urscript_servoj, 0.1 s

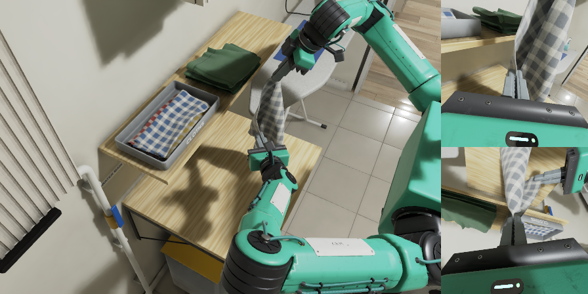R joints 112 27 -70 105 -89 99 48, 540 -44 475, 46 15 -88, -50 86 -11, 2. L joints 123 39 -137 133 151 39 -46, 544 35 292, 64 -76 -15, -77 -64 -2, 2. Torso joints 670. Base. Camera 285 716 1110, 32 -55 -77, -87 -50 -1
servoj([1.9568, 0.4724, -1.2264, 1.8359, -1.5460, 1.7317, 0.8388]) # right
rq_move(249) # right
servoj([2.1457, 0.6889, -2.3835, 2.3218, 2.6297, 0.6804, -0.8012]) # left
rq_move(251) # left
set_torso([0.670])
set_base([0.000, 0.000, 0.0000])

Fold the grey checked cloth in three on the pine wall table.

servoj([1.9472, 0.4789, -1.2289, 1.8456, -1.5591, 1.7245, 0.6783]) # right
rq_move(246) # right
servoj([2.1403, 0.7375, -2.3731, 2.3018, 2.5538, 0.5809, -0.7758]) # left
rq_move(255) # left
set_base([0.000, 0.000, -0.0002])
